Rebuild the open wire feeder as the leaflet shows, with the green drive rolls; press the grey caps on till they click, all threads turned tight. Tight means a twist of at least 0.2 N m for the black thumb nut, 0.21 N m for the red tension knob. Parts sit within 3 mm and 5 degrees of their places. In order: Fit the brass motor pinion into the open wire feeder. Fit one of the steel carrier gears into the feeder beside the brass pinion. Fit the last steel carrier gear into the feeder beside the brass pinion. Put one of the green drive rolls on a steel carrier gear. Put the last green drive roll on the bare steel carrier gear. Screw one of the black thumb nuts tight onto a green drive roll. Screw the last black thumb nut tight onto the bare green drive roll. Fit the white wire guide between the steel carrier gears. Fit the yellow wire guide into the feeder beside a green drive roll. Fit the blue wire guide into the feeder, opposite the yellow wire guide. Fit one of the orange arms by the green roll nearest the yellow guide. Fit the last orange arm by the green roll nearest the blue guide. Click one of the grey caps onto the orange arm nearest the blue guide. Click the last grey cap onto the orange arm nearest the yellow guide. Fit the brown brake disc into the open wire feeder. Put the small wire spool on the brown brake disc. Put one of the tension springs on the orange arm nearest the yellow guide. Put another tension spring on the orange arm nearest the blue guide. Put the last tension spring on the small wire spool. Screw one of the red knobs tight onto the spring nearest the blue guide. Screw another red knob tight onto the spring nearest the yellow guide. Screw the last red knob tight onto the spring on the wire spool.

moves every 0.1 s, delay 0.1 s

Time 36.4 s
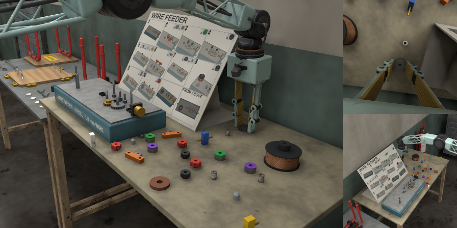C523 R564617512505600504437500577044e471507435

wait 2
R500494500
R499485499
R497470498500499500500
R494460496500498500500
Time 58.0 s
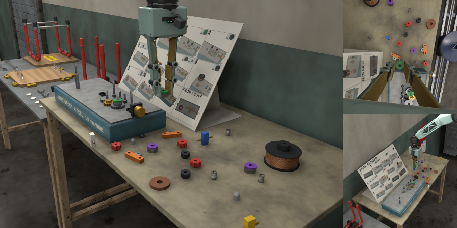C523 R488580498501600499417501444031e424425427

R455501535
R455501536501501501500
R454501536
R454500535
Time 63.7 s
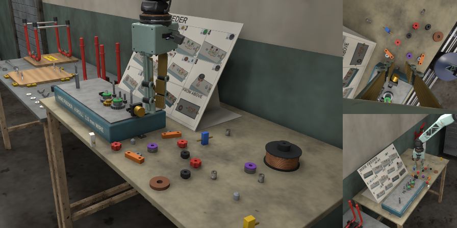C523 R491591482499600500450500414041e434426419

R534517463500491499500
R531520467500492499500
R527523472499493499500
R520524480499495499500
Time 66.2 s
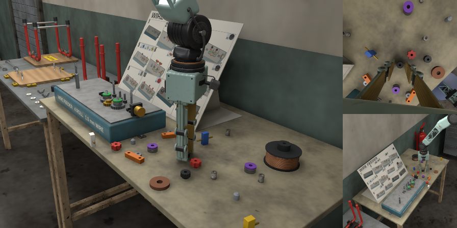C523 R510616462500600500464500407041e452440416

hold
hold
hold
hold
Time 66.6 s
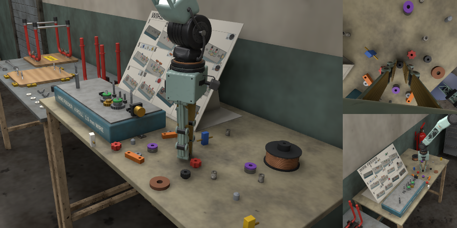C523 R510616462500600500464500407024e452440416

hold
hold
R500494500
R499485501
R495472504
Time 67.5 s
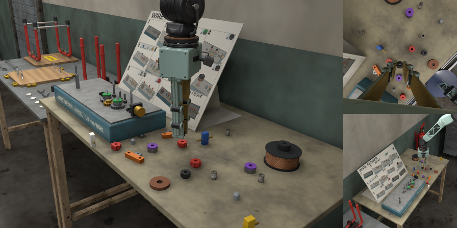C523 R503597468501600500466501406024e441428415

R466472534499497501500
R464480537500497501500
R462485538500497502500
R462488538500497502500
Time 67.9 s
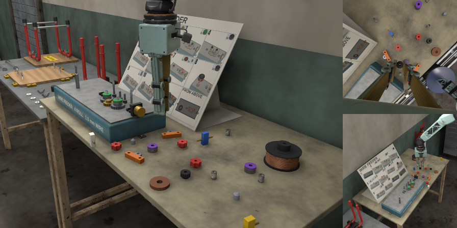C523 R488588483501600500470500405024e428422421

R462489538500497501500
R462489539501497501500
R461489539501496501500
R461489539501497501500
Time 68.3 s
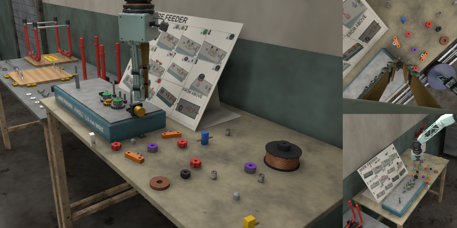C523 R472583499501600499475499403024e417421428

R462490538501497501500
R465493536501497501500
R468498532501497501500
R477506523
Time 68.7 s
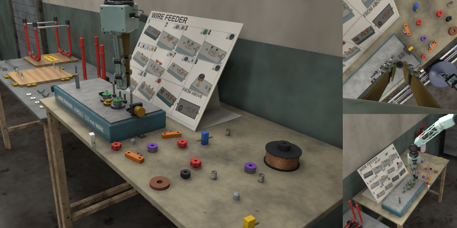C523 R456580514501600499479499402024e408422435

R486513514501499501500
R494515506
R498512502
hold
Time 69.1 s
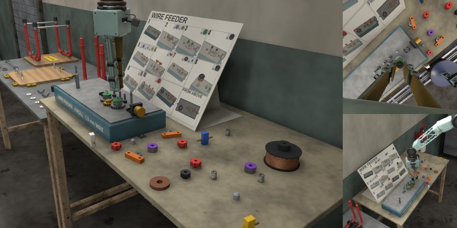C523 R452585518500600499480499402024e407425439

hold
hold
R500500500
R500501500
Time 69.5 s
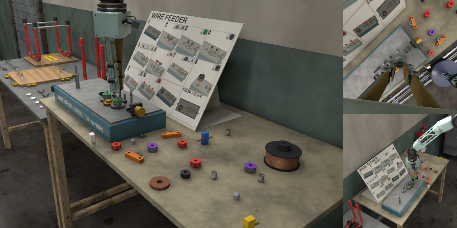C523 R452585518500600500480500402024e407425439

R500504500
R500508500
R500512500
R500512500
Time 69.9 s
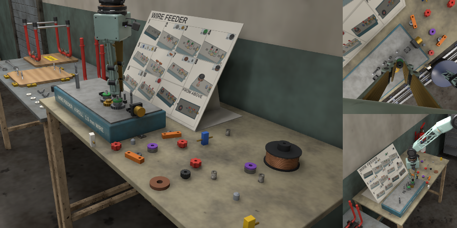C523 R452589517500600499480499402024e408427440

R500510500
R500507500
hold
hold
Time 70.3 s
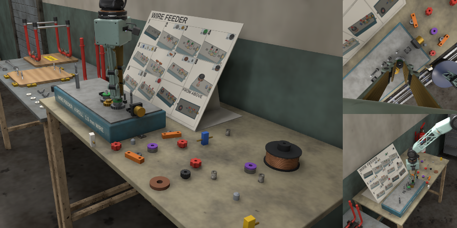C523 R452591517500600500480500402024e408428441

R500503500501517500500
R500503500501534500500
R500503500500542500500
R500503500500542500500
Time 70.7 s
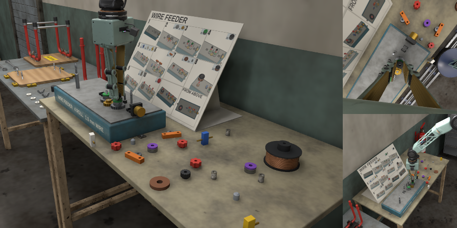C523 R452591517500600500444500417024e408428441

R500503500500542500500
R500503500500542500500
R500503500500542500500
R499503500500542500500
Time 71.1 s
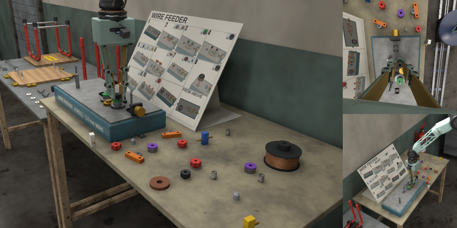C523 R452591517500600500406500465024e408428441

R499503500500542500500
R500503500500542500500
R500503500500542500500
R500503500500542500500
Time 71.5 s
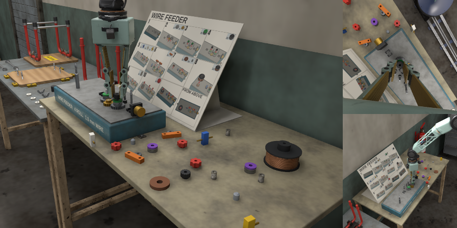C523 R452591517500600500403500525024e408428441

R499503500500543500500
R499503500500543500500
R499503500500542500500
R499502500500542500500
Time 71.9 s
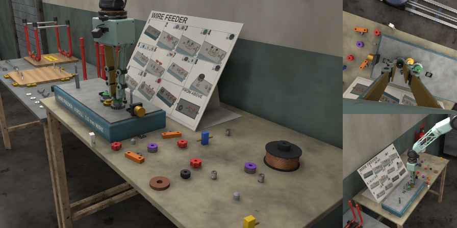C523 R452591517500600500436500577024e409428441

R499502500500542500500
R499502500500542500500
R499502500500542500500
R499502500500542500500
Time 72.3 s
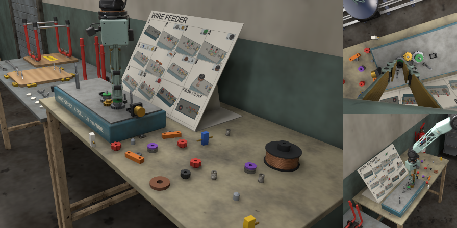C523 R452591517500600500492500600024e409428441

R499502500500542500500
R499502500500542500500
R499502500500542500500
R499502501500542500500
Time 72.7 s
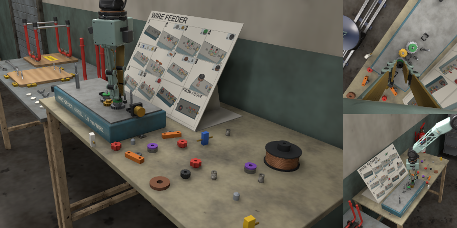C523 R452591517500600500551500586024e408428441

R499502501500542500500
R499502501500542500500
R499502501500542500500
R499502501500542500500
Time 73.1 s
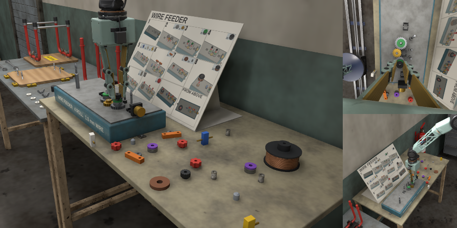C523 R452591517500600500591500541024e408428441

R499502501500542500500
R500502501500542500500
R500502501501541500500
R500502501501529500500
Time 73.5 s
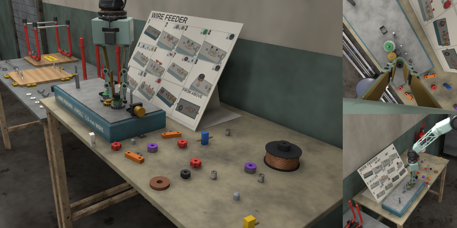C523 R452591517500600500598500482024e408428441

hold
R499502501500503500500
hold
hold
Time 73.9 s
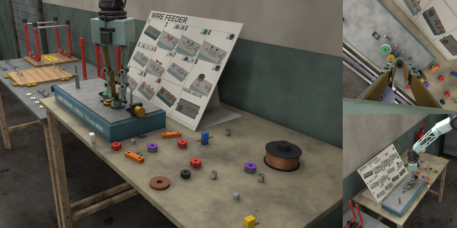C523 R452591517500600500596500471024e408428441

R500502501500497500510
R500502501500492501500
R500502500500479501500
R500500499500466500500
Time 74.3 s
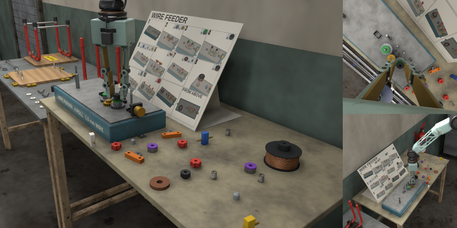C523 R452592518500600500599500485034e409428442

R499499500500459500500
R500499500500458500500
R500500500500459500500
R500500500500459500500
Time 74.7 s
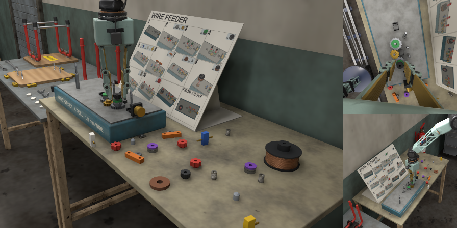C523 R452591517500600500590500544034e408428441

R500500500500459500500
R500500500500459500500
R500500500500459500500
R500500500500459500500
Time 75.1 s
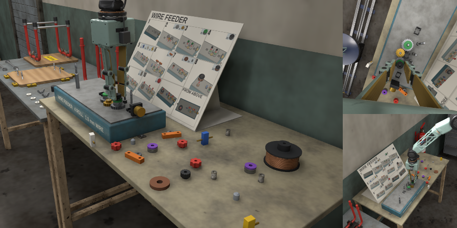C523 R452591518500600500548500588034e408428441

R500500500500459500500
R500500500500459500500
R500500500500459500500
R500500500500459501500
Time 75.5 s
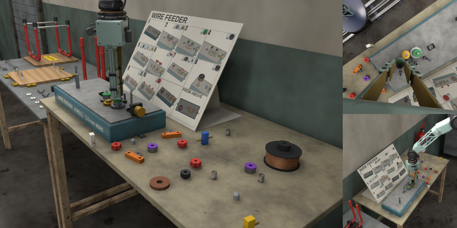C523 R452591518500600500489500599034e408428441

R500500500500459500500
R501500500500459500500
R500500500500459500500
R500500500500459500500
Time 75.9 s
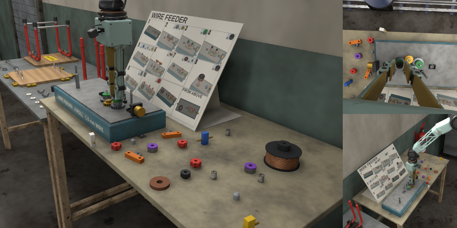C523 R452591517500600500434500575034e409428441

R500500500500459500500
R500499500500459500500
R500500500500459500500
R500500500500459500500
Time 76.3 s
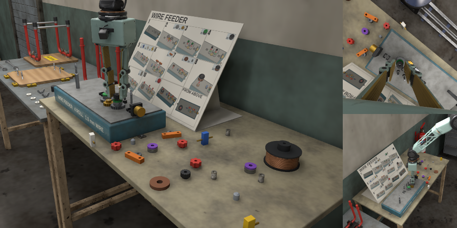C523 R452591517500600500403500523034e409428441

R500500500500459500500
R500500500500459500500
R500500500500459500500
R500500500500459500500
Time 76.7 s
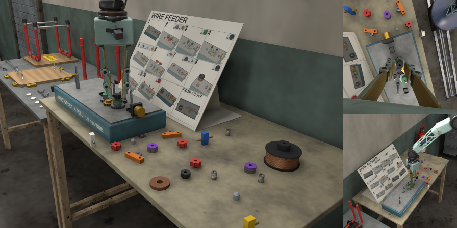C523 R452591517500600500407500463034e409428441

R500500500500459500500
R500500500500459500500
R500500500500459500500
R500500500500459500500
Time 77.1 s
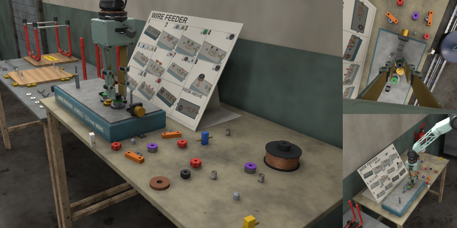C523 R452591517500600500445500417034e409428441

R500500500500459500500
R500500500500458500500
R500500500500459500500
R500500500500459500500
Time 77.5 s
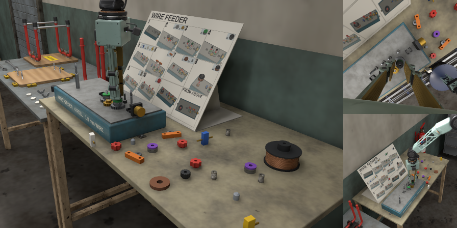C523 R452591517500600500503500400034e409428441

R500500500500459500500
R500500500500459500500
R500500500500459500500
R500499500500465500466
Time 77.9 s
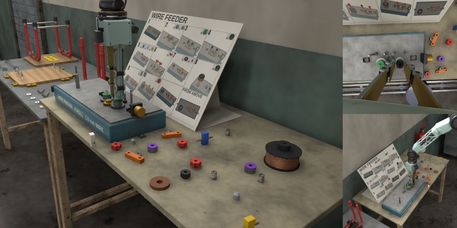C523 R452591517500600500560500420034e408428441

hold
R500500500500503500500
R500501500500524500500
R500501500500537500500
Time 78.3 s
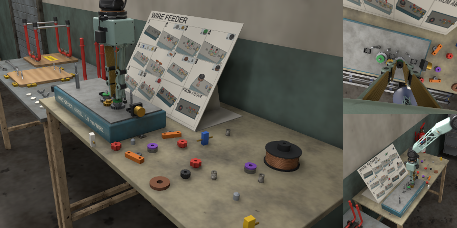C523 R452591517500600500561500421024e408428441

R500501500500541500500
R499501500500542500500
R499501500500541500500
R499501500500541500500
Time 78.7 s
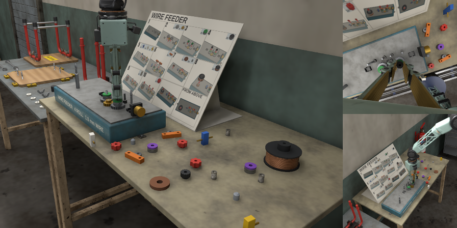C523 R452591517500600500504500400024e409428441

R500501500500541500500
R500501500500541500500
R499501500500541500500
R499501500500541500500
